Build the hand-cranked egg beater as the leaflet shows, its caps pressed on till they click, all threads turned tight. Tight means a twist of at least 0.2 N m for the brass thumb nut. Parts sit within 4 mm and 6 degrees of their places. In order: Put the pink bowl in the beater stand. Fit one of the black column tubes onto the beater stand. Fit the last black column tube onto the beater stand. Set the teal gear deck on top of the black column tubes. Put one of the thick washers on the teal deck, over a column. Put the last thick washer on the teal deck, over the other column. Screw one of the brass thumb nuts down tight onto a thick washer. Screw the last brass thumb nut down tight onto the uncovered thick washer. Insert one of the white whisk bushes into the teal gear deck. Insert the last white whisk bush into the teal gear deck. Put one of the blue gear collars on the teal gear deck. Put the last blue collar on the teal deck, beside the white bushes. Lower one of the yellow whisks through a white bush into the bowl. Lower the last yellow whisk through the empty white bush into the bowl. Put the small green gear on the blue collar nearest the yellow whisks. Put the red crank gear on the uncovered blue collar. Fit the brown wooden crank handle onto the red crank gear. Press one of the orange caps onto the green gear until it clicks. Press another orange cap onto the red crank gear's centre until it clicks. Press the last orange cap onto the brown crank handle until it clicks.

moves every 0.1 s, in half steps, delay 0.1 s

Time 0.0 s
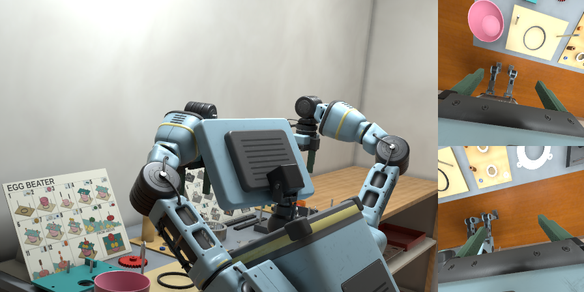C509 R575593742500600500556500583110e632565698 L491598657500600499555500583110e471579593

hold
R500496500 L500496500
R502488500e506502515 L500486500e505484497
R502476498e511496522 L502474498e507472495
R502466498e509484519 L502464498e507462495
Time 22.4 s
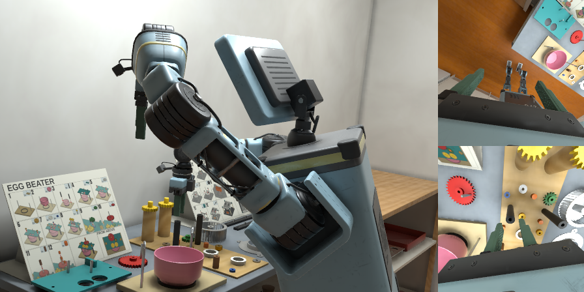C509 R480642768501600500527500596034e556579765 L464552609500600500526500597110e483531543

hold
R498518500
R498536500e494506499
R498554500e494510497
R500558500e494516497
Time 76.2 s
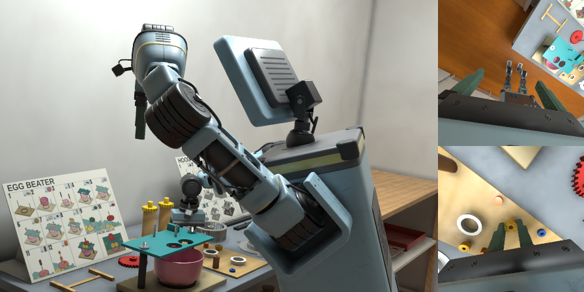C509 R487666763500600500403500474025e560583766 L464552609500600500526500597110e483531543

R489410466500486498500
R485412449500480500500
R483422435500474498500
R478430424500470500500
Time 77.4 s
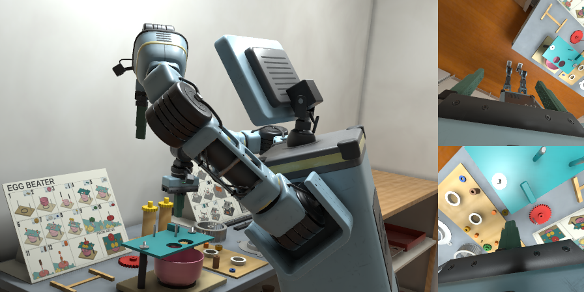C509 R480636739501600500417501444000e552572763 L464552609500600500526500597110e483531543

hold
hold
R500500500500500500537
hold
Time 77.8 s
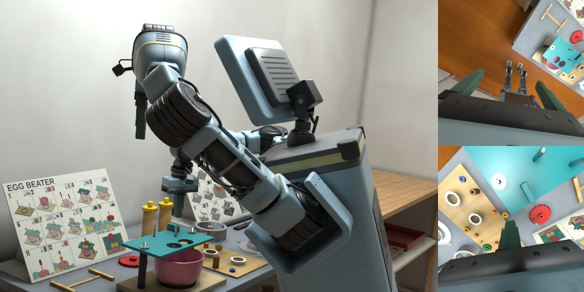C509 R480636739501600500417501444006e552572763 L464552609500600500526500597110e483531543

hold
hold
hold
hold
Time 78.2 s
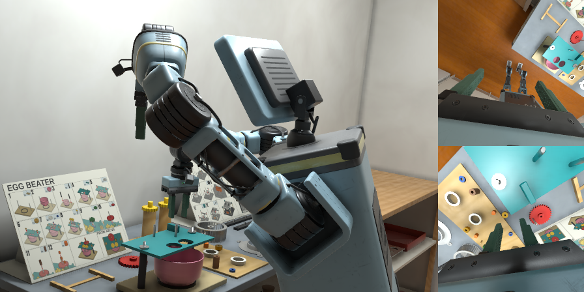C509 R480636739501600500417501444037e552572763 L464552609500600500526500597110e483531543

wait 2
R501504504500514500500
R503512510500532500500
R504526517500548500500
R505540519500560500500
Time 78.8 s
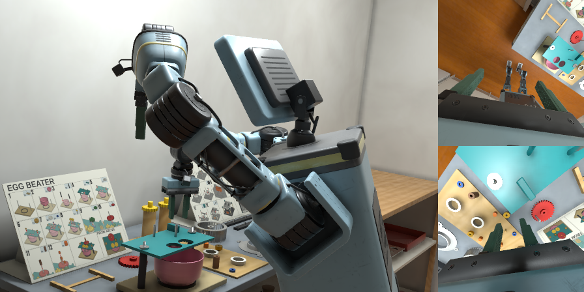C509 R480639741501600500407501463037e552573764 L464552609500600500526500597110e483531543

R505550521500568500500
R503554523500570500500e504514503
R505558523500572500500e504514503
R505560523500572502500e504520503
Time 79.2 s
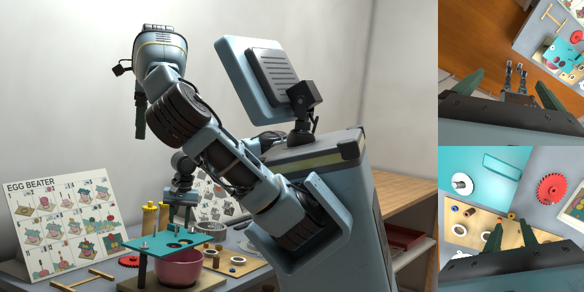C509 R482652746501600500403501523037e553577764 L464552609500600500526500597110e483531543

R505562521500566500500e500520500
R503560519500558500500e498518500
R502552512500538500500e496516499
R503542506500520500500
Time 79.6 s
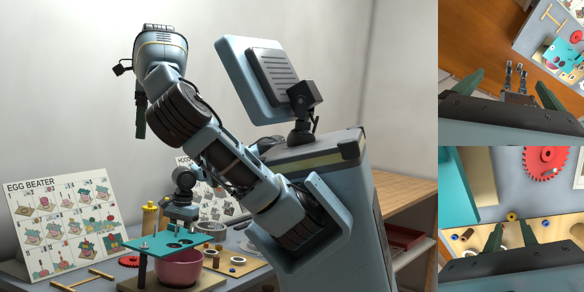C509 R483664750501600499416501555037e552582764 L464553609501600500526500597110e483531543

R498522502
R500512500
hold
R500500500
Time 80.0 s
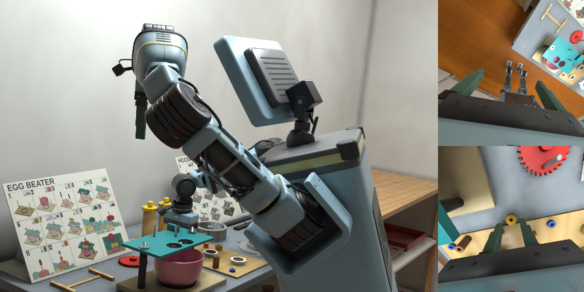C509 R482667750501600499418501558037e552583764 L464552609500600500526500597110e483531543

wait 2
R500518500500502500500
R500534500
R500536500
R500528500
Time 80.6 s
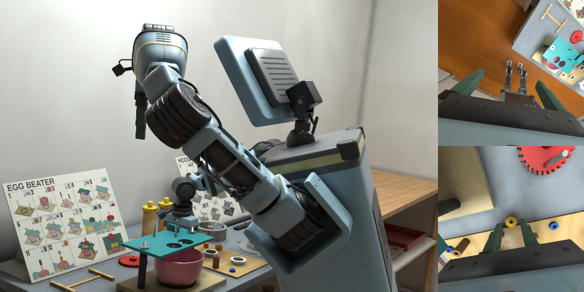C509 R482673750501600499419501558037e550585764 L464552609500600500526500597110e483531543

R500520500
R500510500
R500504500
hold
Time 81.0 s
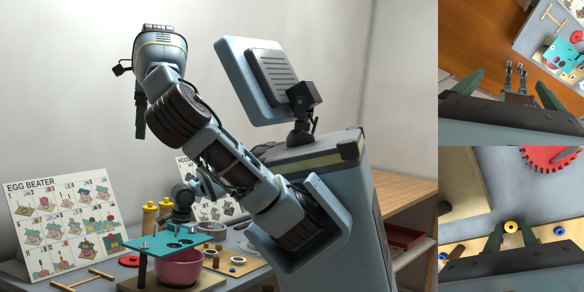C509 R482675750501600499419501558037e550587763 L464552609500600500526500597110e483531543

R500502500500500500463
hold
hold
hold
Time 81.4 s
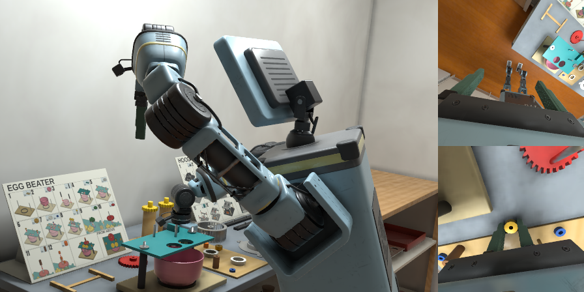C509 R482676750501600500419501558026e550587763 L464552609500600500526500597110e483531543

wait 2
R500484500
R500468500
R500450502e512476504
R500442500e512472504
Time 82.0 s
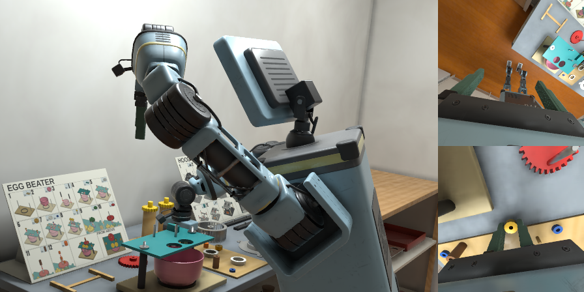C509 R482671750501600499419501558026e551584764 L464552609500600500526500597110e483531543

R500460500
hold
hold
hold
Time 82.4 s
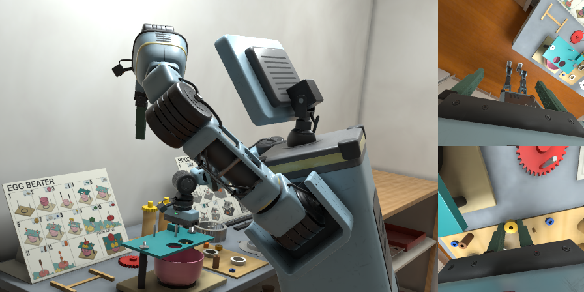C509 R483664750501600499419501558026e552582764 L464552609500600500526500597110e483531543

R500474500
R500446498
R501424496502498500500
R499416492502494500500
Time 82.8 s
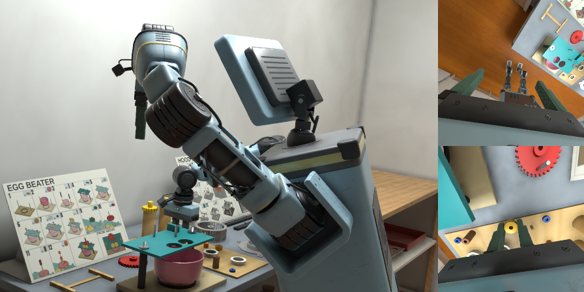C509 R482654750500600500418500558026e555579765 L464552609500600500526500597110e483531543

R493420479500482500500
R489432464498470498500e487472494
R488448458500466498500e479474491
R488462456500464500500e481482491
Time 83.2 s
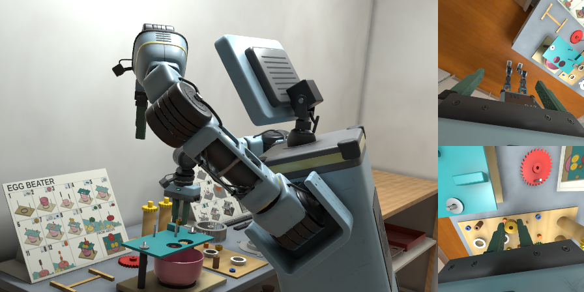C509 R481639743501600500409501541026e553573764 L464553609501600500526500597110e483531543

R486470456500464500500
R488480456500464500500
R488482456500464500500
R488484456500466500500
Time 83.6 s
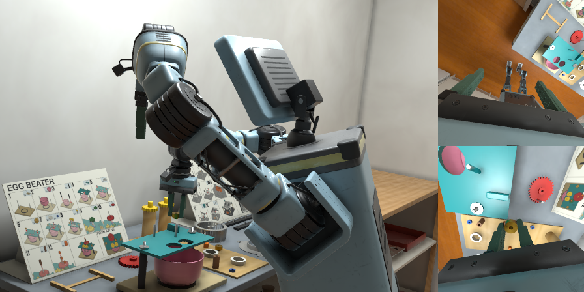C509 R478634735500600500402500517026e548571762 L464552609500600500526500597110e483531543

R488486456500466500500
R488488456500464500500
R488490456500464500500e472488484
R488490456498464500500
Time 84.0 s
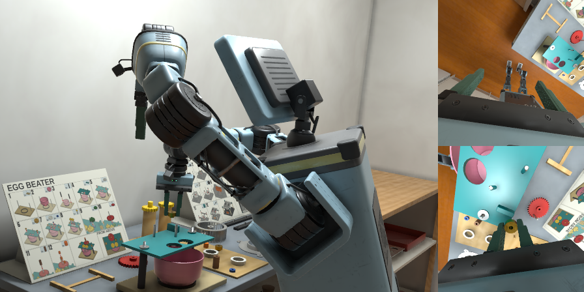C509 R475631725500600500400500490026e542569759 L464552609500600500526500597110e483531543

R488490458500464500500
R488492458500464500500
R488494456500464500500
R488496456500466500500
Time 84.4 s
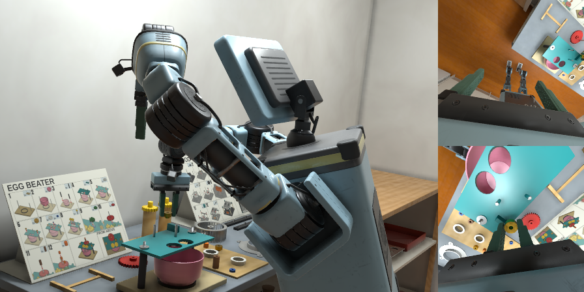C509 R472629716500600500407500463026e536568755 L464552609500600500526500597110e483531543

R488496456500466500500
R488496456500464500500e471492478
R486496456500464500500e471490476
R486498456500464500500
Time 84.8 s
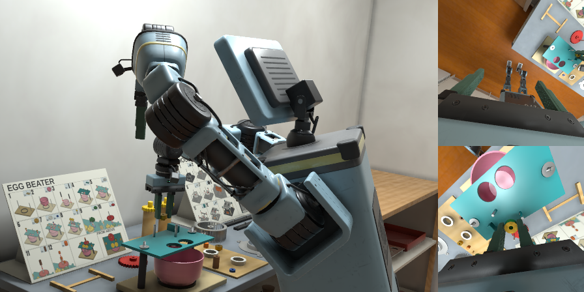C509 R469628705501600501423501437026e529567750 L464552609500600500526500597110e483531543

R488498458500464500500
R490502458500466500500
R488500456500466500500
R488502456500464500500
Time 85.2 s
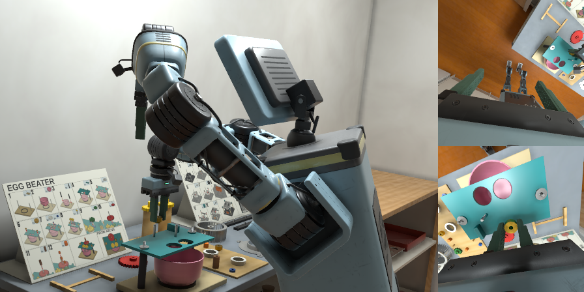C509 R466628696501600501440501420026e523567745 L464552609500600500526500597110e483531543

R488502456498464500500
R488504456498464500500e474500472
R488506456500464500500e474496470
R488506458500466502500
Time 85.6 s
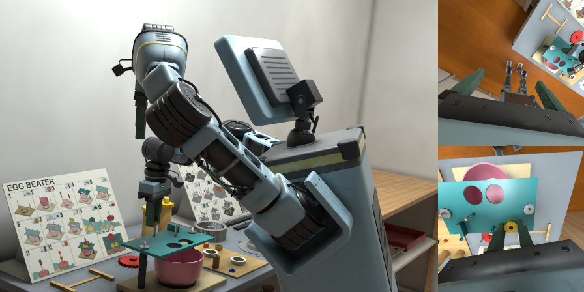C509 R463629685501600500468501405026e517567739 L464552609500600500526500597110e483531543

R487508460500468502500
R489512464500470500500
R493518477500480500500
R498520488500490500500
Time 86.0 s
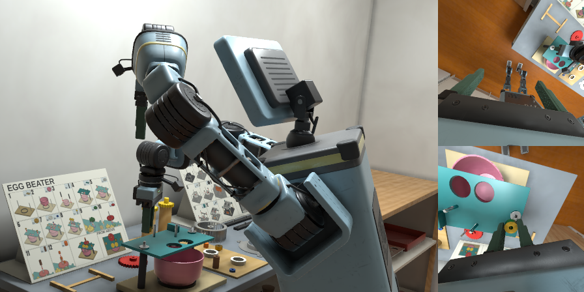C509 R461632678501600501488501401026e512569734 L464552609500600500526500597110e483531543

R499514494500496500500
R498508498
hold
hold
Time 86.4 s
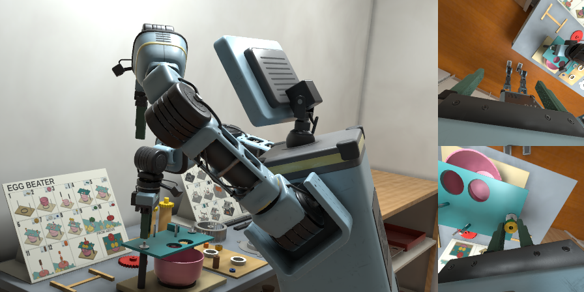C509 R460634677500600501490501400026e512571733 L464552609500600500526500597110e483531543

hold
R502502500
R502504500
R500508500
R500508500
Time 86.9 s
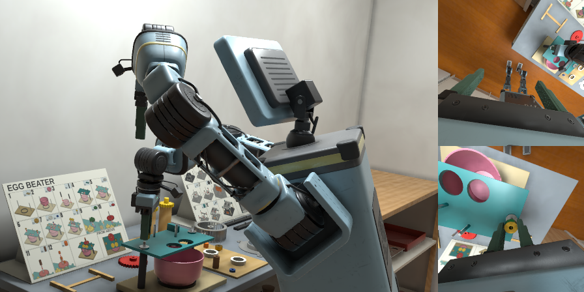C509 R460636677500600501490501400026e512571733 L464552609500600500526500597110e483531543

R500508498
R500508500
R500508500
R500508500
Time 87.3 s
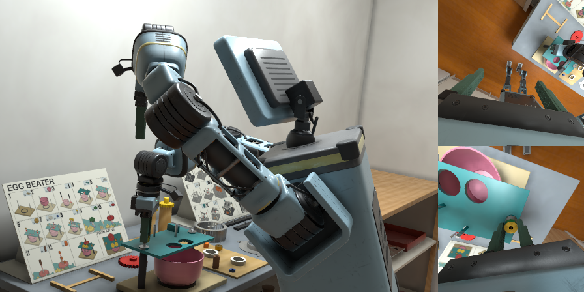C509 R460637677501600501490501400026e511572733 L464552609500600500526500597110e483531543

R500508500
R500510500
hold
hold
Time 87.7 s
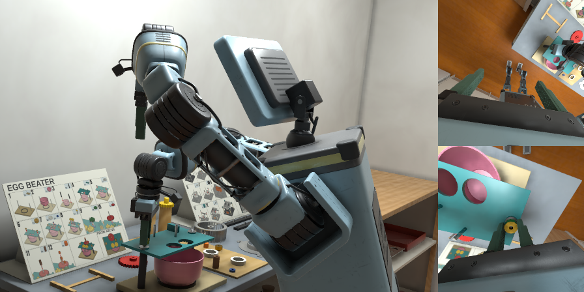C509 R460639677500600501490501400026e511573733 L464552609500600500526500597110e483531543

R500502500500544500500e500492498
R500504500500592500500
R500504500500608500500e500492498
R500504500500608500500
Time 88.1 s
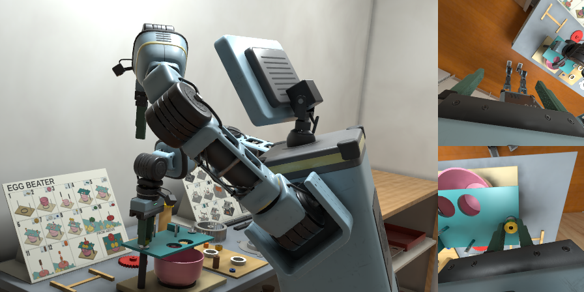C509 R460639677500600501440501420026e511572733 L464552609500600500526500597110e483531543

R500504500500608500500
R502504500500608500500e502490500
R502504500500610500500
R502504500500610500500
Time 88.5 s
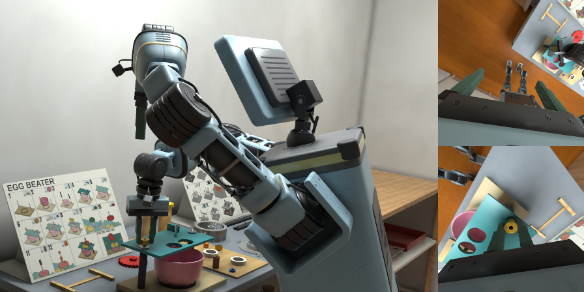C509 R460639677500600501400500491026e511570732 L464552609500600500526500597110e483531543

R502504500500608500500e500490498
R502504500500608500500
R502504500500610500500
R502504500500610500500e501488496
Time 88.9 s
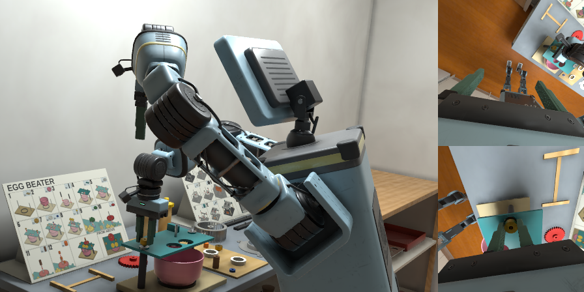C509 R460639677500600500434500575026e511568732 L464552609500600500526500597110e483531543

R502504500500608500500
R502504500500608500500
R502504500500608500500e501486496
R502504500500608500500
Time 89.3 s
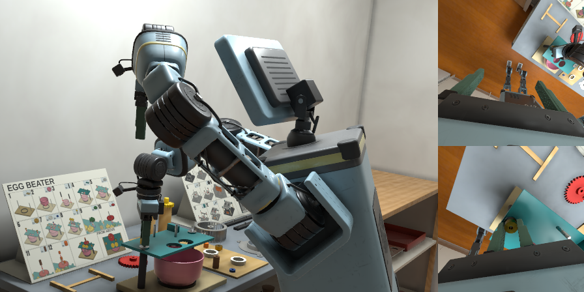C509 R460639677500600501500499600026e511565731 L464552609500600500526500597110e483531543

R502504500500610500500
R502504500500610500500e501488496
R502504500498608500500
R502504500498608500500e501484494
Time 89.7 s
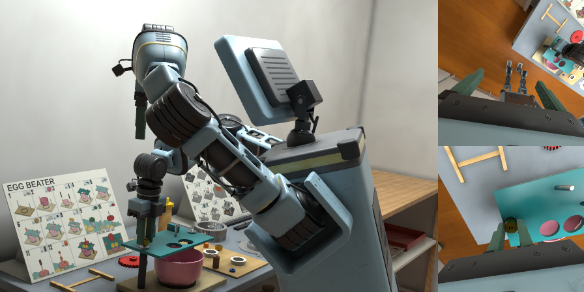C509 R460639677500600500574500567026e511563730 L464552609500600500526500597110e483531543

R502504500500610500500
R502504500500610500500
R502504498500608500500e499486492
R502504498500600500510
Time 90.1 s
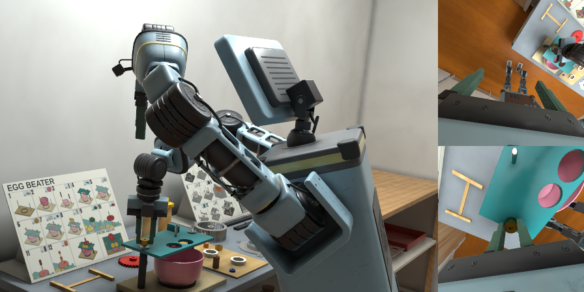C509 R460639677500600500600500491026e511559728 L464552609500600500526500597110e483531543

R502504500500562500509
R502504500500522500500
hold
hold
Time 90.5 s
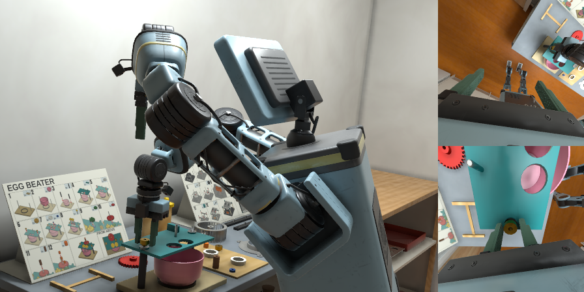C509 R461640677500600500593500463035e511559728 L464552609500600500526500597110e483531543

hold
R498498500500450500500e500500500
R498500500500402500500
R500500500500388500500
R502502500500386500500e499514506
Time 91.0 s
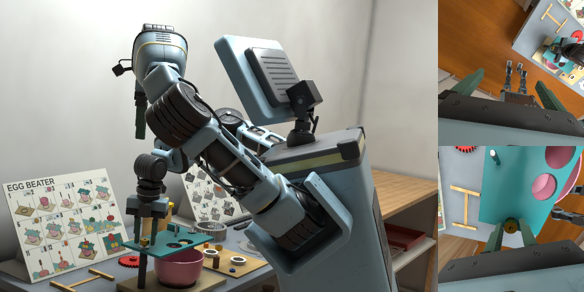C509 R460639677500600500600500510035e511561729 L464552609500600500526500597110e483531543

R500500500500384500500
R500500500500384500500
R500502500500386500500e499516506
R500500500500386500500
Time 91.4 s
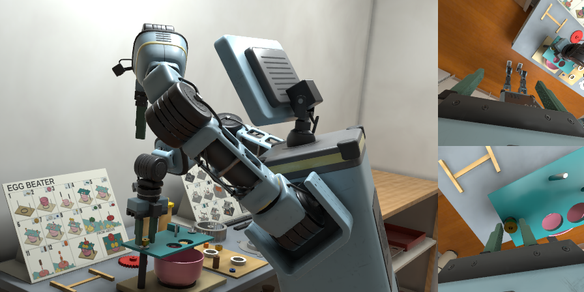C509 R460639677500600500556500583035e511564731 L464552609500600500526500597110e483531543

R500500500502386500500
R500500500502386500500e498512502
R500500500500384500500
R500500498500384500500e500510502
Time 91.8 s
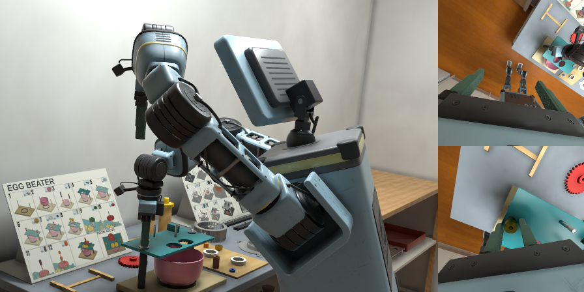C509 R460639677500600500462500592035e511567732 L464552609500600500526500597110e483531543

R500502500500386500500
R500500500502386500500e498508500
R500502500502384500500
R500498500500384500500e500508502
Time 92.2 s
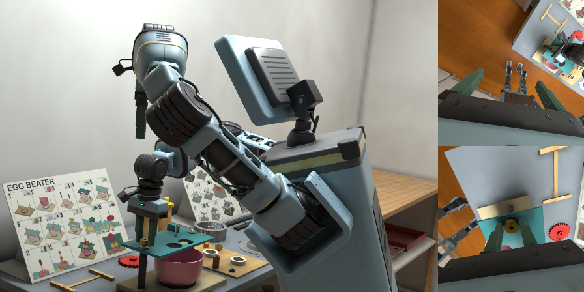C509 R460640677500600501408500540035e511570732 L464552609500600500526500597110e483531543

R500500500500386500500
R500500500500386500500e500506502
R500502502500386500500
R500500502500386500500
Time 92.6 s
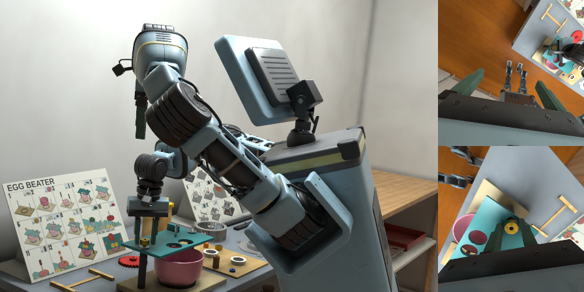C509 R460639677500600500411500455035e511572733 L464552609500600500526500597110e483531543

R500500500502384500500e500506500
R500500500502384500500
R500500498500386500500e500504500
R500502500500386500500
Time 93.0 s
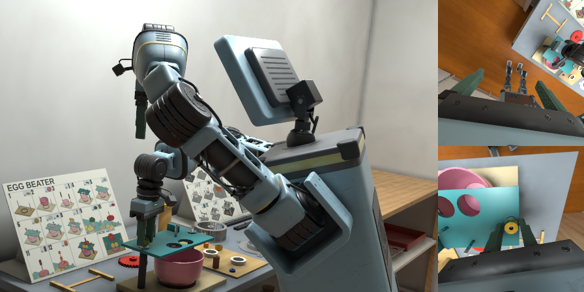C509 R460639677500600501478501402035e511573733 L464552609500600500526500597110e483531543

R498500500500384500500
R500500500500392500465e500504500
R500500500500434500500
R500500500500478500500
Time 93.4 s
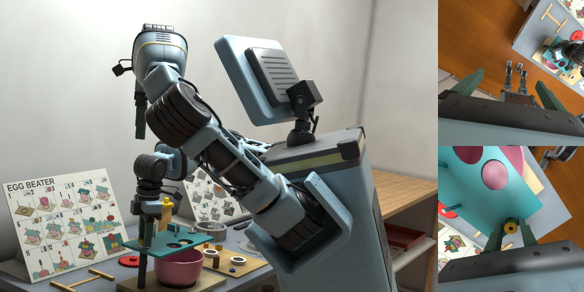C509 R460639677500600501557500418026e511574733 L464552609500600500526500597110e483531543

hold
hold
hold
R500500500500550500500
R500502500500598500500e500494500
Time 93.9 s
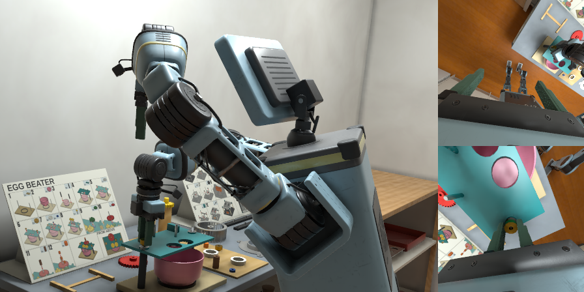C509 R460639677500600501554500416025e511574733 L464552609500600500526500597110e483531543

R500502500500614500500 L500500500
R500502500500614500500e500492498
R500502500500614500500
R500502500500616500500e500492498
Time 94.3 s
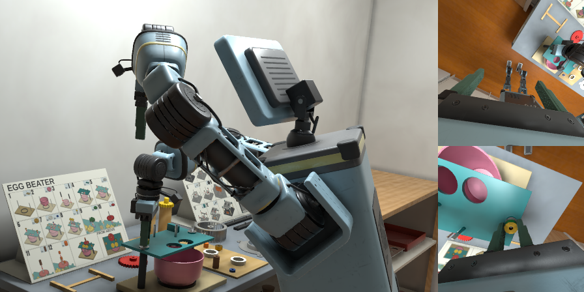C509 R460639677500600501472501404025e511573733 L464552609500600500526500597110e483531543

R500502500500616500500
R500502500500614500500e500492500
R500502500500614500500
R500502500500616500500e502490500
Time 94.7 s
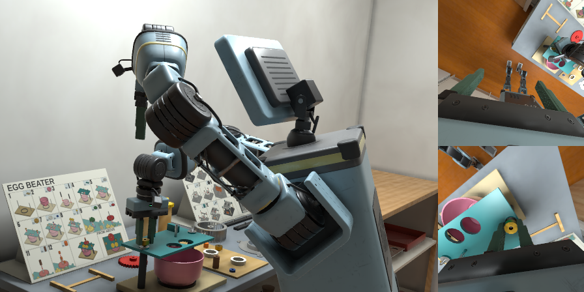C509 R460639677501600501404501471025e511571732 L464553609501600500526500597110e483531543

R502502500500616502500
R502502500500616500500e500492498
R502502500500614500500
R502502500500614500500e501486496
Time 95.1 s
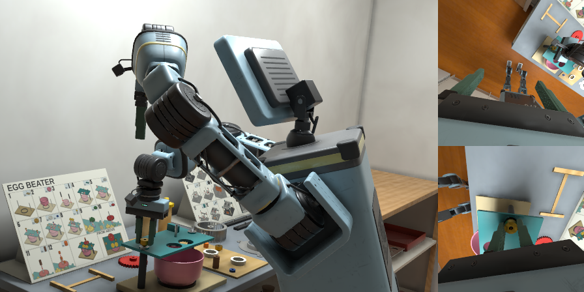C509 R460639677500600501411500546025e511569732 L464552609500600500526500597110e483531543

R502502500498616500500
R502502500500616500500
R502502500500614500500e501486496
R502502500498614500500
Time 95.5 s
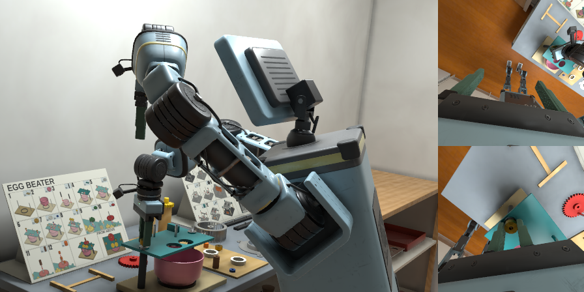C509 R460639677500600501479499598025e511566731 L464552609500600500526500597110e483531543

R502502500498616500500e501488496
R502502500498616500500
R502502500500614500500e499488494
R502502500500614498500e499484492
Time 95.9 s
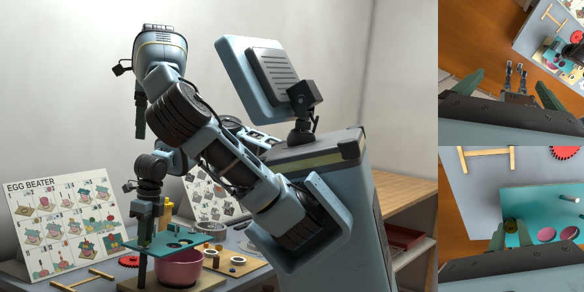C509 R460639677500600501570500572025e511563730 L464552609500600500526500597110e483531543

R502502500498616500500
R502502500500616500500e501480492
R502502500500616500500
R502502500500606500510
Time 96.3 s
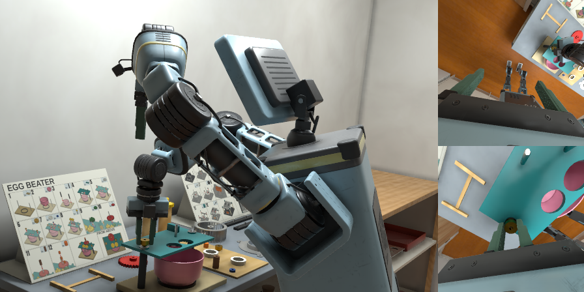C509 R460640677500600500600500503025e511560728 L464552609500600500526500597110e483531543

R502502500500566500500
R500500500500524500500
hold
hold
